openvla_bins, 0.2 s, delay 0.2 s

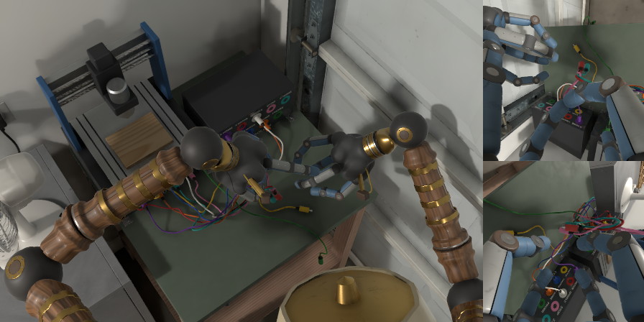R 166 37 1451, -72 38 58, -52 -85 -10, 62, tips 0 -41 179, 41 0 179, 0 41 179, -40 0 179. L 52 22 1350, 45 17 88, -8 99 -14, 0, tips 0 14 162, 123 0 175, 0 -2 162, -116 0 177. Base. Camera 2301, -3 -50 -87

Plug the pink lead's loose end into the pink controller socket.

114 135 144 133 131 95 81 128 128 128 128 128 128 128 128 128 128 128 128 128 128 128 128 128 128 0 128 128 128 128 128 128 128 128 128 128 128 128 128 128 128
